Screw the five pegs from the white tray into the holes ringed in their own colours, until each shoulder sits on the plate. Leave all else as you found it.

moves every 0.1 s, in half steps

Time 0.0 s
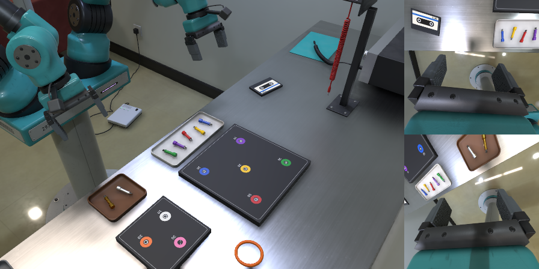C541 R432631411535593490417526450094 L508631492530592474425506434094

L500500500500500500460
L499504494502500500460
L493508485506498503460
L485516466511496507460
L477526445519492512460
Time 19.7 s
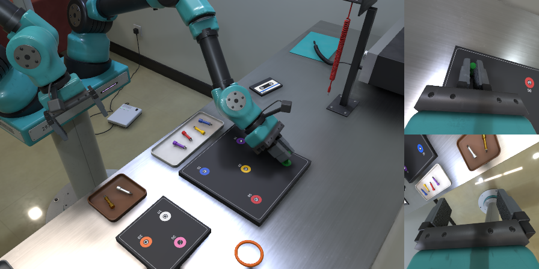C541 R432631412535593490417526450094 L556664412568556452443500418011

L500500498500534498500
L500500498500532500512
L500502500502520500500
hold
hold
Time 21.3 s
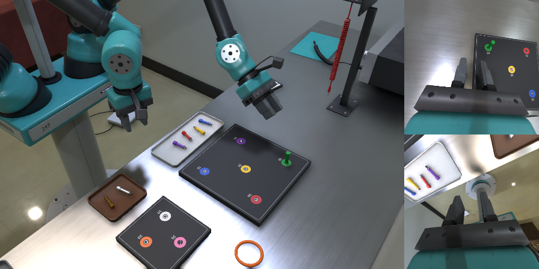C541 R460644427495600502419498442030 L550648441557562446431499427023

R588538549519494528500 L479454608503494506500
R586536549522496526500 L477454608504492504500
R586538549526496523500 L479454610504492502500
R584536547528496519500 L479454608502492502500
R580532546529496515500 L479456610502490502500
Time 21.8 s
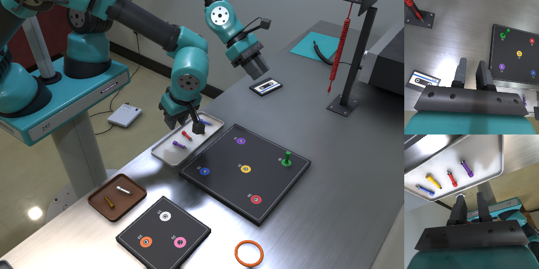C541 R483654441472593523423492437023 L544635471558565451437499423023

R572530541527494511500 L479456610502488502500
R561526534523494506500 L479456608500488502500
R544518524518496504500 L482462601500488500500
R527510515510498501500 L483468587502490500500
R512506505504500500500 L488482561502492500500
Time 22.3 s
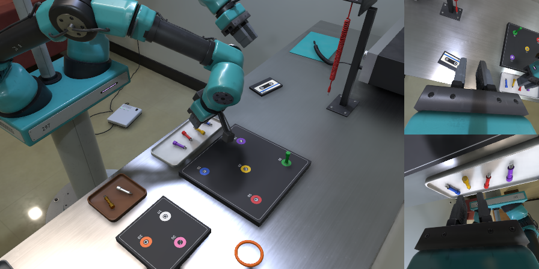C541 R498659449464585538426500432023 L538624498563565458445499416023

R504502502 L494494538
L496502518
hold
hold
hold
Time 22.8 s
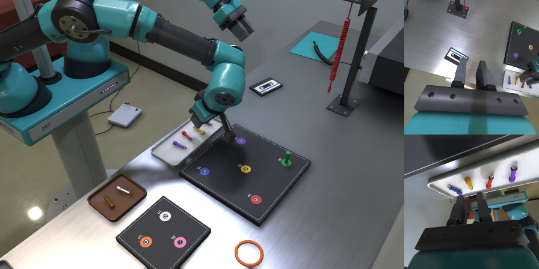C541 R498660449464585539426500433023 L537623503564566459447499415023

R500508500
R500516502500498500500
R498524502
R498528502500496500500
R500526502
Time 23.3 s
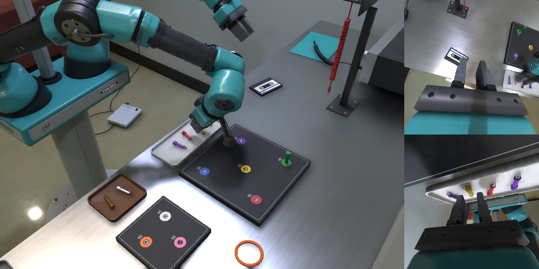C541 R498665450464585538428500431023 L537623503564566459447499415023

R500522502
R500514500
R500508500
hold
R500500500500500500477
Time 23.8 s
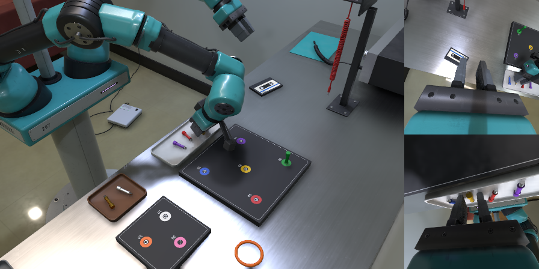C541 R498668450464585538428500431023 L537623503564566459447499415023

hold
hold
hold
hold
hold
R500488500500500498500
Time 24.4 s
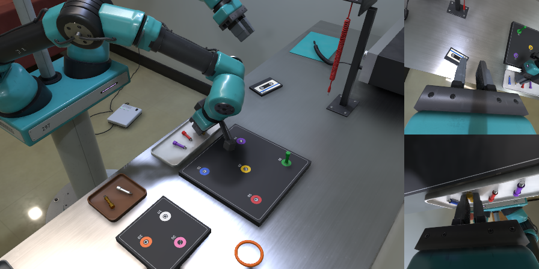C541 R498668450463585538428500431011 L537623503564566459447499415023

R502474498496500498500
R505462488478498496500
R506460477456498496500
R510466465436496494500
R512476457421492490500
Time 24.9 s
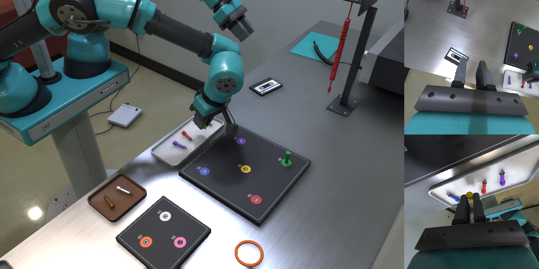C541 R499659445467594512428483432011 L537623503564566459447499415023

R515480453415488484500
R519482452420484476500
R521484454433480469500
R522486458443476466500
R522486460454474461500
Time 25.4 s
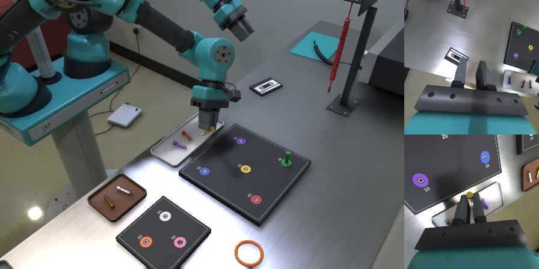C541 R504654434488586451429458443011 L537623503564566459447499415023

R522490462466472458500
R522492464476470457500
R523494466488470459500
R521496468496470459500
R519498470502470460500
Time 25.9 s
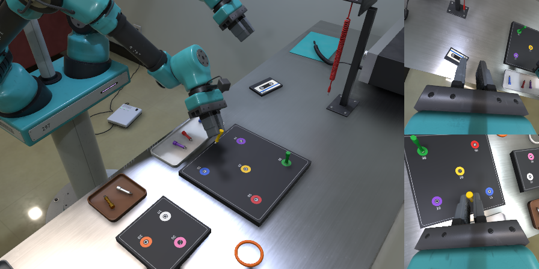C541 R511651423537566435431473433011 L537623503564566459447499415023

R519502470508468463500
R519506470512468465500
R517512472513470469500
R513520475512474477500
R506530482509484489500
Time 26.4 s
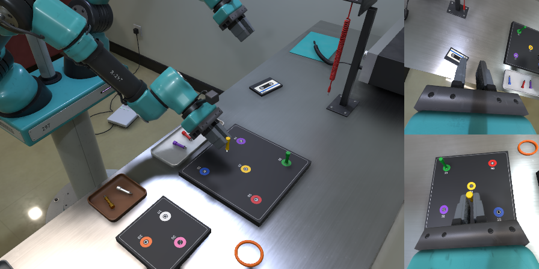C541 R516653416570556455447498415011 L537623503564566459447499415023

R503530492504492498500
R502518498
R500506498502500500500
hold
hold
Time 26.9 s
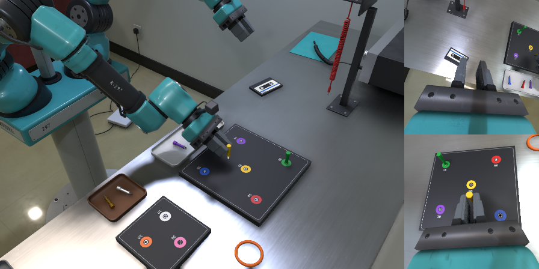C541 R516657415572556458450500414011 L537623503564566459447499415023

R513500493
R528502485
R538508478498500502500
R543512474
R536514479
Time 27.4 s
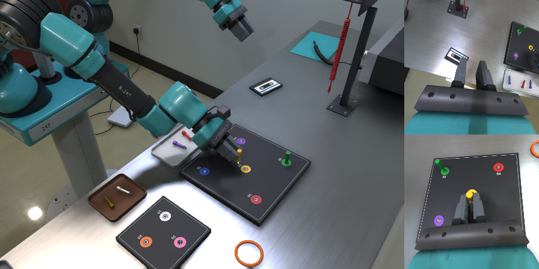C541 R524659411571556458450499414011 L537623503564566459447499415023

R523512486
R511510493
R504510498
R500510500
R500508500500502502500
